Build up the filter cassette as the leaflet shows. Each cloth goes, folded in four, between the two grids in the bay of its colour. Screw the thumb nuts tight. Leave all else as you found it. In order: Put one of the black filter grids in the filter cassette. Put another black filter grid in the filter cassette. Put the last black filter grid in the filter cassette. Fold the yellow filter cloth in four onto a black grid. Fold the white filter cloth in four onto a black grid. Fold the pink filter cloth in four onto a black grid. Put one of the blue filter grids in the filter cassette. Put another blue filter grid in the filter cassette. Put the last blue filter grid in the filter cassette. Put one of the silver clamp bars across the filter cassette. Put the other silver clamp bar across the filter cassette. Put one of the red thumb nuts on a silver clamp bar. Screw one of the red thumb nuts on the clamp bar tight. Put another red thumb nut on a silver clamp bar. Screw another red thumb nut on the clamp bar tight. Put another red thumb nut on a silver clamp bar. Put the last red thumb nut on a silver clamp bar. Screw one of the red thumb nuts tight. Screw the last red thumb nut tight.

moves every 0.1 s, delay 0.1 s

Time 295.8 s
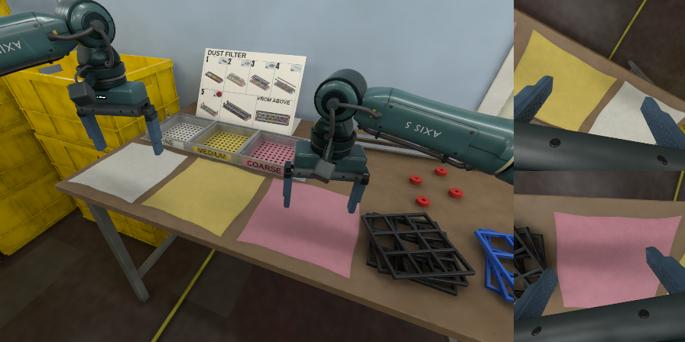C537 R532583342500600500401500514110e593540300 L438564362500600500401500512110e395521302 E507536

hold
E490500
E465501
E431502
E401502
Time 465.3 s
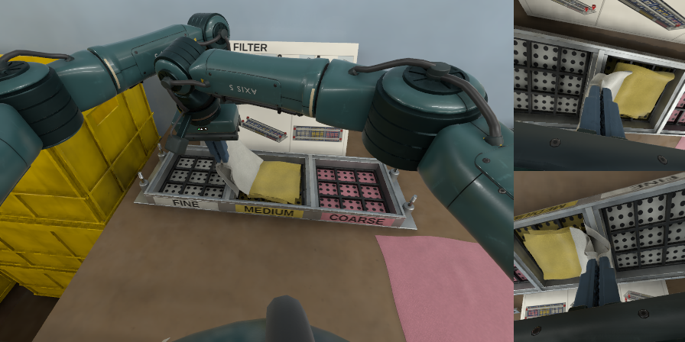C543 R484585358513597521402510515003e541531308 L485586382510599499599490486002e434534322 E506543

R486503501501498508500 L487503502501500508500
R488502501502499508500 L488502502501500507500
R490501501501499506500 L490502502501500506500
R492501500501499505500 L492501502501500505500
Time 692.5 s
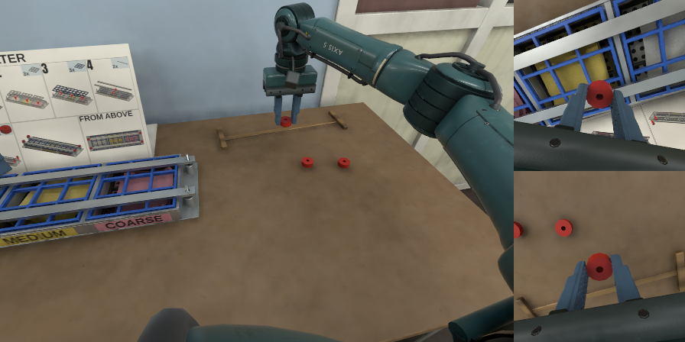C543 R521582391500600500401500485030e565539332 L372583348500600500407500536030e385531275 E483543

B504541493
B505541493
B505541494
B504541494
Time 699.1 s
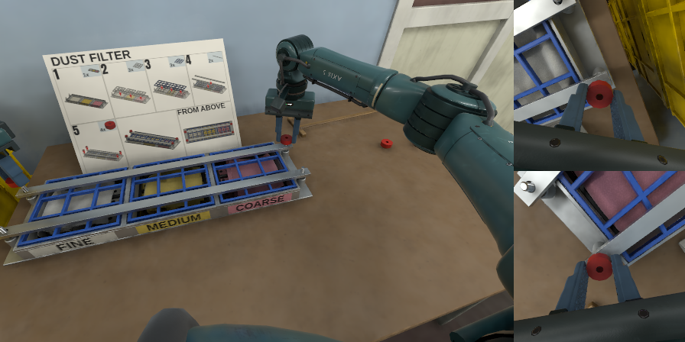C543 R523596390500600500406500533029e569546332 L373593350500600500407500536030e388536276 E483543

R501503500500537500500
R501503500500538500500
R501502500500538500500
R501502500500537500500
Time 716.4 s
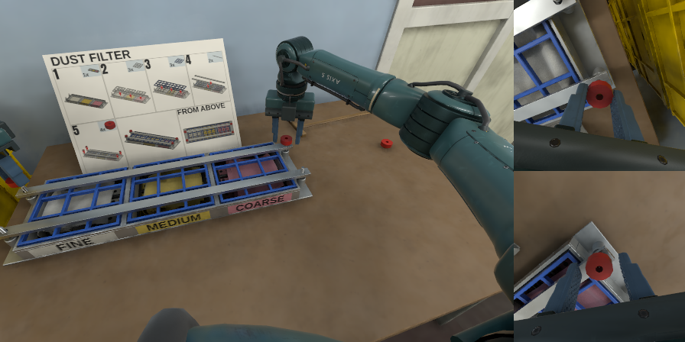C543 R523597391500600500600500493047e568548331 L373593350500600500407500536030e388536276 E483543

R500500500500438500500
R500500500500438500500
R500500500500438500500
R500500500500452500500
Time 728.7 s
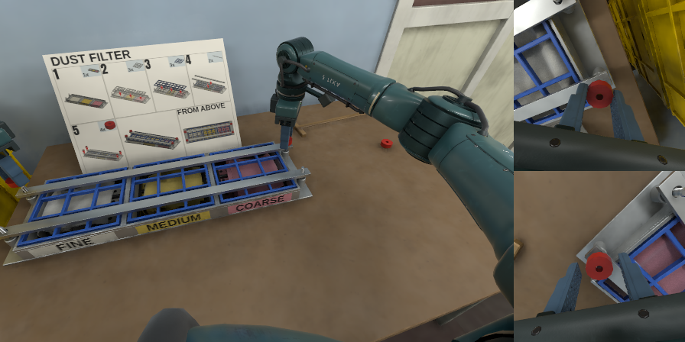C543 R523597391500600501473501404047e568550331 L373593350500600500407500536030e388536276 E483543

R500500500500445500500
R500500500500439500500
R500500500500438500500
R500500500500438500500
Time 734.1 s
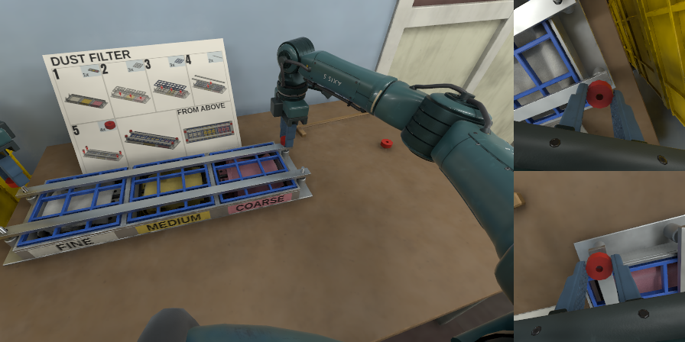C543 R523597391499600501508501400030e569549331 L373593350500600500407500536030e388536276 E483543

R500500500500532500500
R500500500500516500500
hold
hold
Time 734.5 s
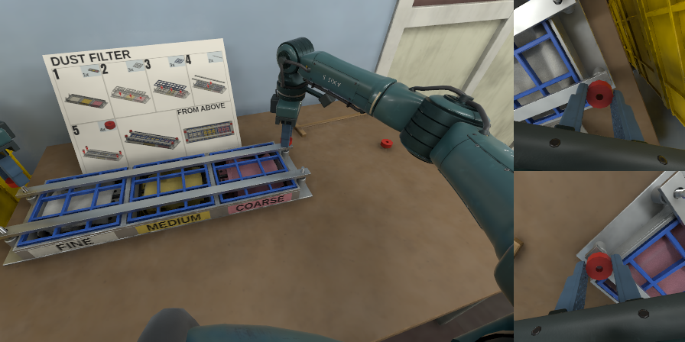C543 R523597391500600501471501404030e569549331 L373593350500600500407500536030e388536276 E483543

R500500500500500500517
hold
hold
hold
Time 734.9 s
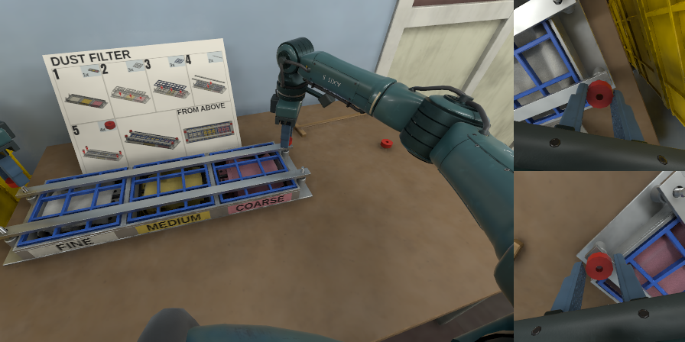C543 R523597391500600501471501404045e569549331 L373593350500600500407500536030e388536276 E483543

hold
hold
R500500500500487500500
R500500500500463500500
R500500500500445500500
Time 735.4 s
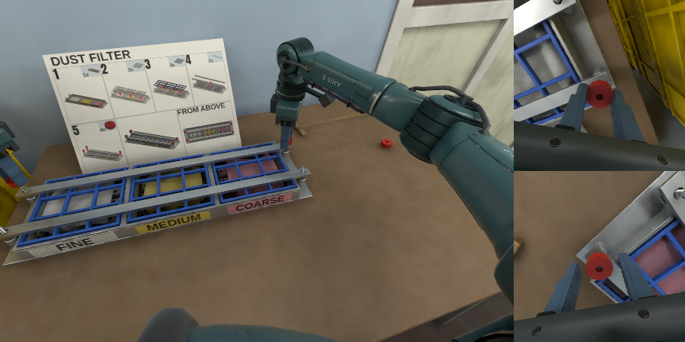C543 R523597390500600501485501401047e569549331 L373593350500600500407500536030e388536276 E483543

R500500500500439500500
R500500500500438500500
R500500500500438500500
R499500500500438500500
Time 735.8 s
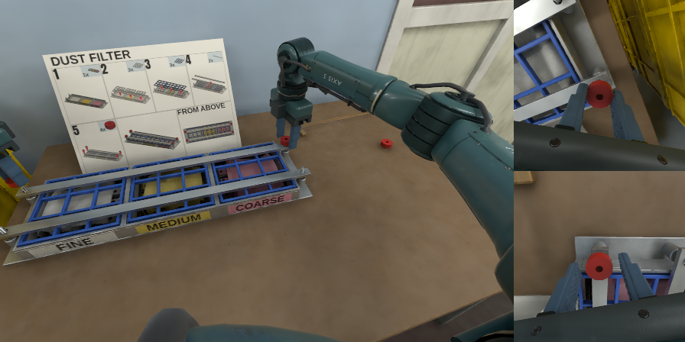C543 R523597391499600500566501425047e569548331 L373593350500600500407500536030e388536276 E483543

R499500500500438500500
R500500500500438500500
R501500499500438501500
R500500500500438501500
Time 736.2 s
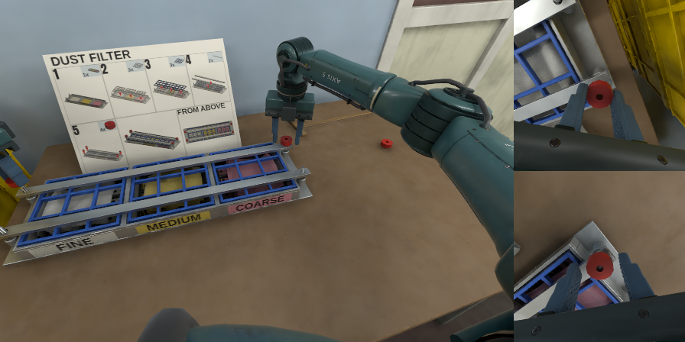C543 R523597390499600499600501505047e568547331 L373593350500600500407500536030e388536276 E483543

R500500500500438500500
R500500500500438500500
R500499500500438500500
R500499500500451500500
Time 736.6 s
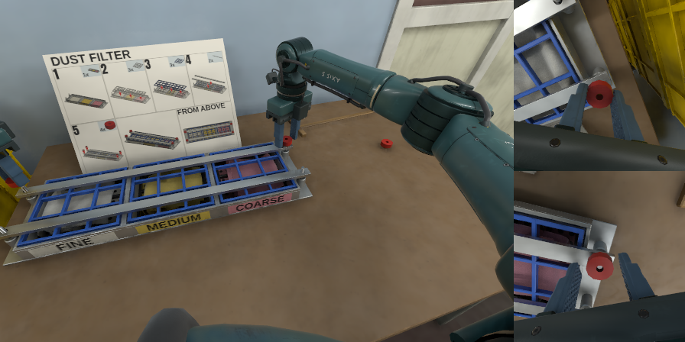C543 R523597390500600498558501581047e568546332 L373593350500600500407500536030e389536276 E483543

R500500500500475500500
hold
hold
hold
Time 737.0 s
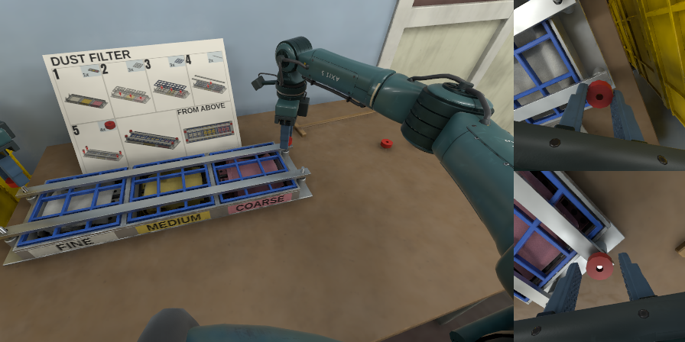C543 R523597390500600499528501596047e568545332 L373593350500600500407500536030e388536276 E483543

hold
R500500500500500500495
hold
hold
R500500500500500500495
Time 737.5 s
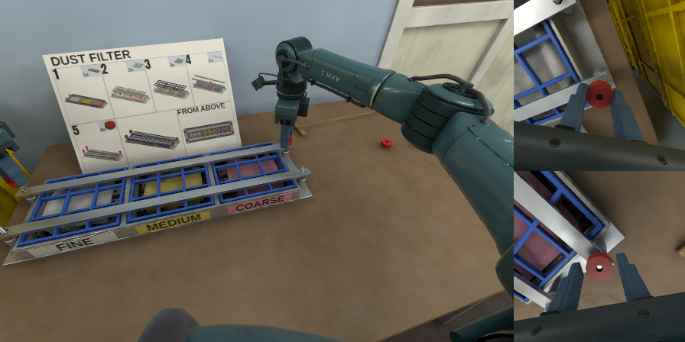C543 R523597390500600499528501596042e568545332 L373593350500600500407500536030e388536276 E483543

hold
R500500500500500500495
hold
R500500500500500500495
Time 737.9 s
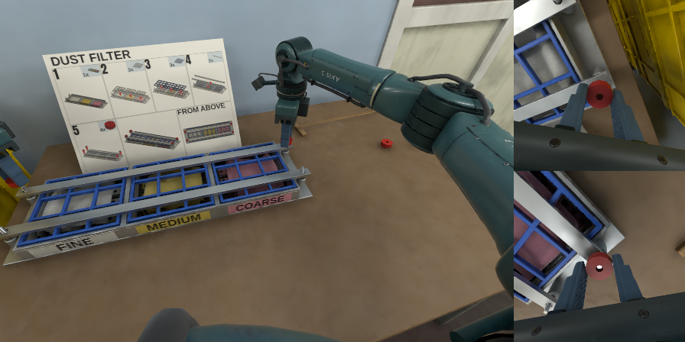C543 R523597390500600499528501596032e568545332 L373593350500600500407500536030e388536276 E483543

hold
hold
hold
R500500500500500500495
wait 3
R500500500500509500500
R500500500500525500500
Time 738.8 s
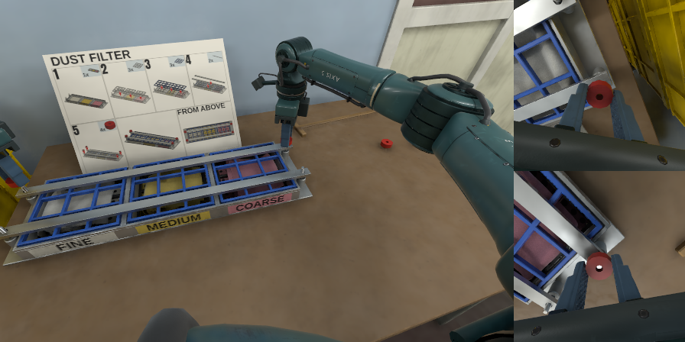C543 R523597390500600499529501596030e568545332 L373593350500600500407500536030e388536276 E483543

R500500500500537500500
R500500500500541500500
R500500500500541500500
R500500500500541500500
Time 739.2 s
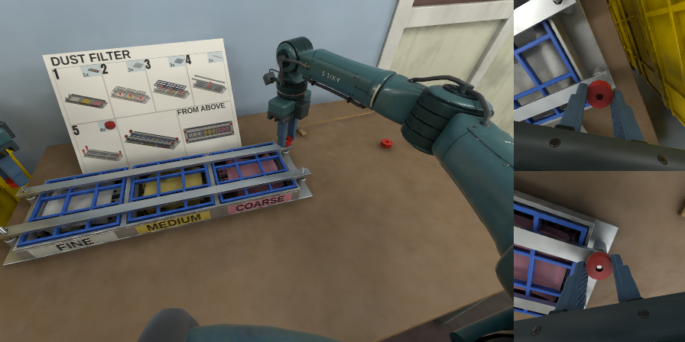C543 R523597390500600499578501563030e568546332 L373593350500600500407500536030e388536276 E483543

R500500500500541500500
R500500500500541500500
R500500500500541500500
R500500500500541500500
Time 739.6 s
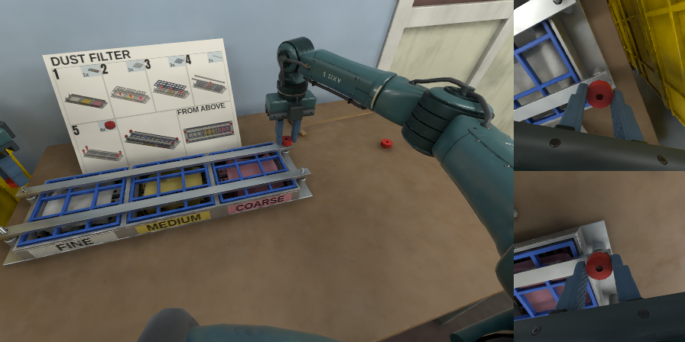C543 R523597390499600499600501508030e569547331 L373593350500600500407500536030e388536276 E483543

R500500500500542500500
R500500500500542500500
R500500500500541500500
R500500500500541500500
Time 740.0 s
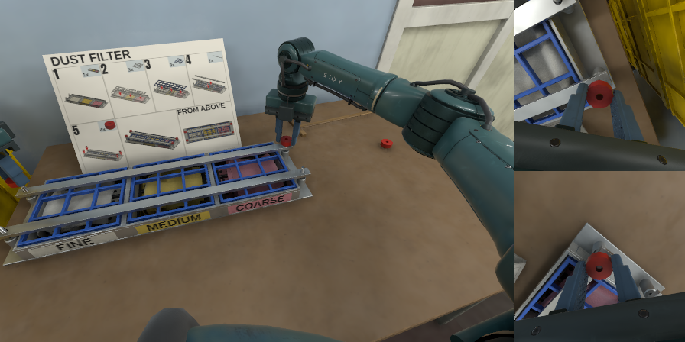C543 R523597390499600500587501450030e569547331 L373593350500600500407500536030e388536276 E483543

R500500500500541500500
R500500500500541500500
R500500500500541500500
R500500500500541500500
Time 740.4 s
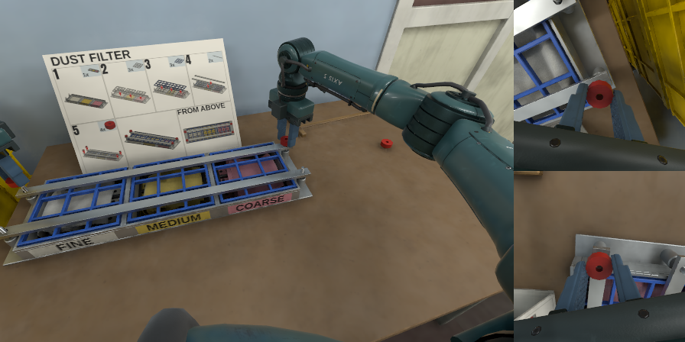C543 R523597390499600501544501410030e569548331 L373593350500600500407500536030e388536276 E483543

R500500500500541500500
R500500500500541500500
R500500500500542500500
R500500500500533500500
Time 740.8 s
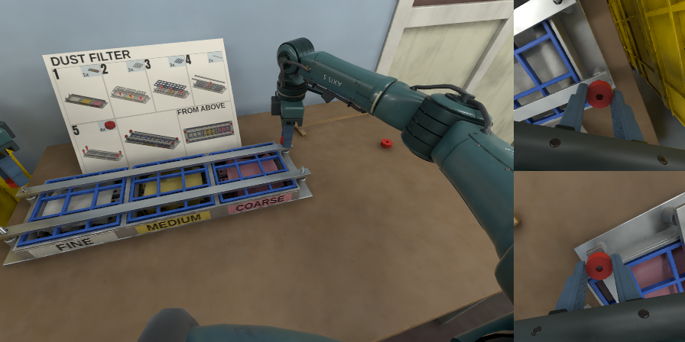C543 R523597391499600502485501401030e569549331 L373593350500600500407500536030e388536276 E483543

R500500500500516500500
hold
hold
R500500500500500500517
hold
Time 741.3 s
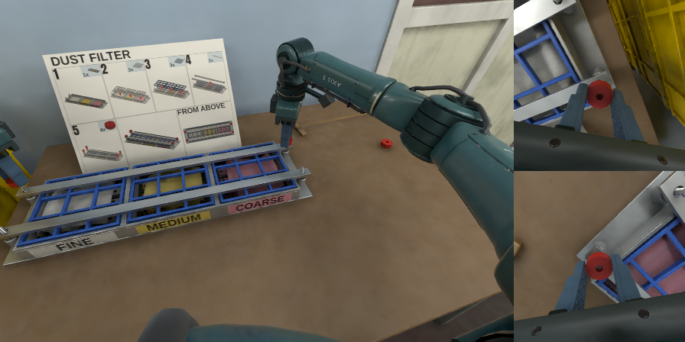C543 R523597391500600502472501404030e569549331 L373593350500600500407500536030e388536276 E483543

hold
hold
hold
hold
R500500500500487500500
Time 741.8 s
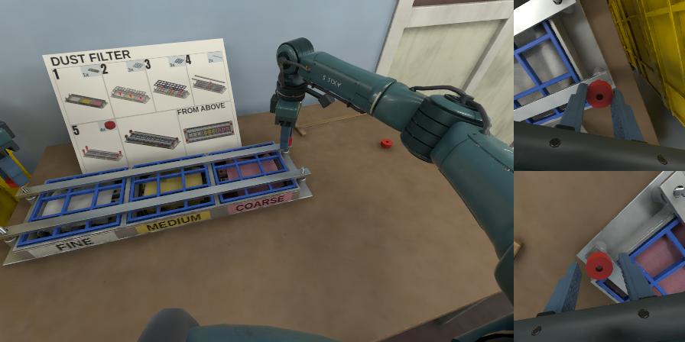C543 R523597391500600502472501404047e569549331 L373593350500600500407500536030e388536276 E483543

R500500500500463500500
R500500500500445500500
R500500500500439500500
R500500500500438500500
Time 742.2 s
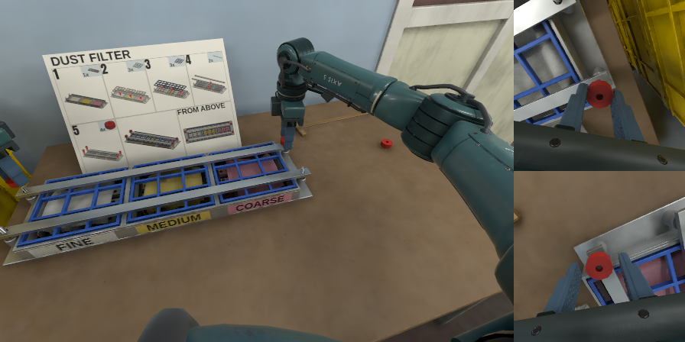C543 R523597390499600501527501404047e569548331 L373593350500600500407500536030e388536276 E483543

R500500500500438500500
R500500500500437500500
R499499500500438500500
R499500500500438501500
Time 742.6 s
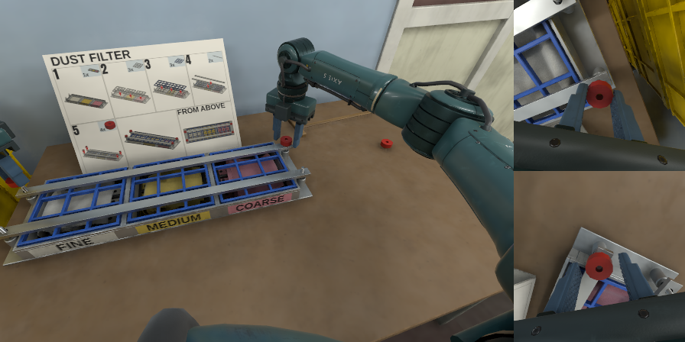C543 R523597391499600500592501462047e569547331 L373593350500600500407500536030e388536276 E483543

R500500500500438501500
R501500500500438500500
R501500500500438500500
R500500499500438500500
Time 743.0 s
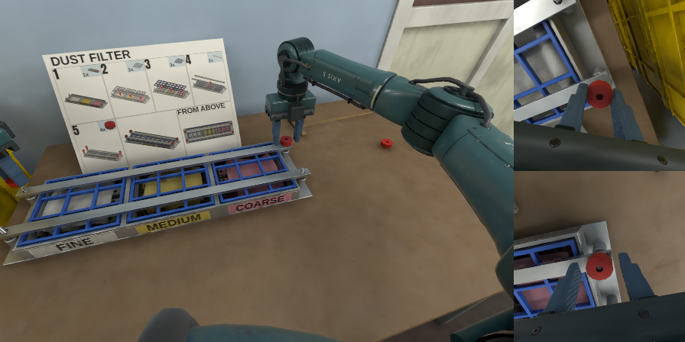C543 R523597390499600498588501548047e568546332 L373593350500600500407500536030e388536276 E483543

R500500500500438500500
R500500500500451500500
R500500500500475500500
hold
